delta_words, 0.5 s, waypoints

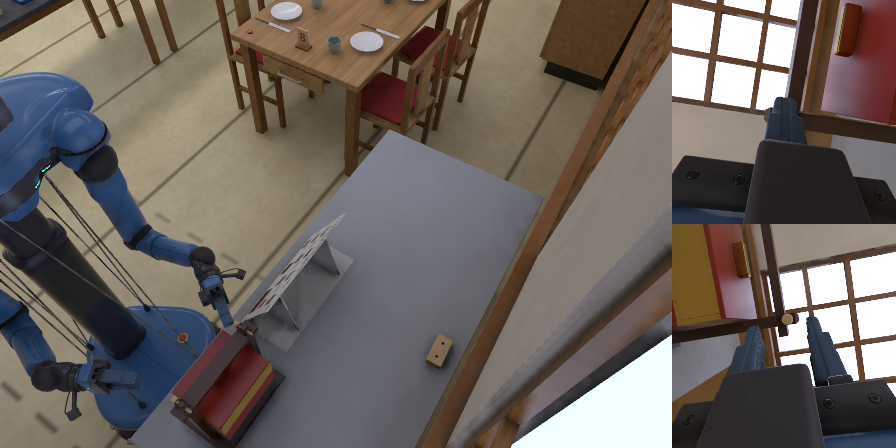R -515 1231 381, 100 0 -6, 0 -100 0, 44. L -299 1231 545, 45 0 -89, 1 100 0, 0. Base. Camera 1531, 0 82 58, 100 0 0

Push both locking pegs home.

R right 0 tipaway 0 L left 21 away 18 open 12 B500500500
